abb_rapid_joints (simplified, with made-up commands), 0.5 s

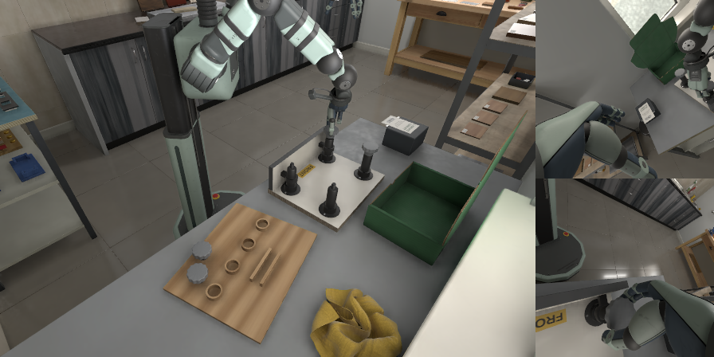R joints 142 11 -2 101 -15 -40 -84, 478 -214 130, -2 -30 -95, 7 95 -30, 48, tips 12 9 104, 20 70 105, 5 70 105, -8 34 55. L joints 159 15 57 86 53 -39 -33, 491 43 422, 0 1 -100, -91 41 1, 81, tips 13 10 103, 18 -89 104, 3 -89 105, -11 -90 102. Torso joints 724. Base. Camera 358 -1107 669, -7 76 -65, 100 9 0
T_ROB_R: MoveAbsJ [142.5,10.8,-1.6,101.5,-15.4,-40.4,-83.5], v10, fine, tool0;
T_ROB_R: g_MoveTo 48.5;
T_ROB_R: Set_thumb [12.4,8.8,104.4];
T_ROB_R: Set_index [20.3,69.7,105.0];
T_ROB_R: Set_middle [5.4,70.1,105.4];
T_ROB_R: Set_ring [-8.5,34.1,55.0];
T_ROB_L: MoveAbsJ [158.5,14.8,57.0,85.7,52.6,-38.8,-32.5], v10, fine, tool0;
T_ROB_L: g_MoveTo 80.6;
T_ROB_L: Set_thumb [12.6,10.3,103.3];
T_ROB_L: Set_index [17.7,-89.0,104.3];
T_ROB_L: Set_middle [3.4,-89.5,105.3];
T_ROB_L: Set_ring [-10.6,-90.1,102.1];
Set_torso [724.0];
Set_base [0.0,0.0,0.0];

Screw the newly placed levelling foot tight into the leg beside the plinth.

T_ROB_R: MoveAbsJ [136.5,-2.4,-11.0,92.0,-33.1,-59.0,-133.0], v150, fine, tool0;
T_ROB_R: g_MoveTo 48.8;
T_ROB_R: Set_thumb [12.5,9.0,104.4];
T_ROB_R: Set_index [20.2,70.2,105.0];
T_ROB_R: Set_middle [5.5,70.2,105.4];
T_ROB_R: Set_ring [-8.5,34.1,55.1];
T_ROB_L: MoveAbsJ [158.6,14.8,57.0,85.8,52.6,-38.8,-32.5], v10, fine, tool0;
